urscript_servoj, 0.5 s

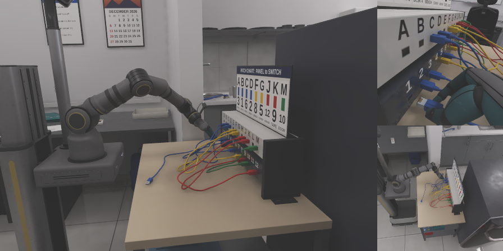R joints 8 55 50 86 83 -81 -6, 607 100 67, 63 0 -78, 0 -100 0, 3, tips 14 28 104, 13 49 105, 6 38 53. Torso joints 485. Base. Camera 366 -1004 394, 10 97 -23, 99 -11 -3
servoj([0.1384, 0.9674, 0.8685, 1.4969, 1.4554, -1.4196, -0.1096])
rq_move(245)
set_thumb([0.014, 0.028, 0.104])
set_index([0.013, 0.049, 0.105])
set_middle([0.006, 0.038, 0.053])
set_torso([0.485])
set_base([0.000, 0.000, 0.0000])

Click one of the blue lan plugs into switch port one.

servoj([0.1347, 0.9739, 0.8646, 1.4847, 1.4507, -1.4159, -0.1129])
rq_move(255)
set_thumb([0.014, 0.033, 0.103])
set_index([0.014, 0.044, 0.104])
set_middle([0.006, 0.038, 0.054])
set_base([0.000, 0.000, 0.0001])
